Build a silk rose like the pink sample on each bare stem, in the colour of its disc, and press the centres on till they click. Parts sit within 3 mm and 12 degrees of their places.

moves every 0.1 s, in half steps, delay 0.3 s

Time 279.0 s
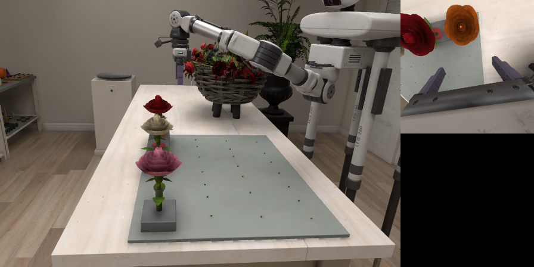C520 R482555559500600500487500599109e557524516

done
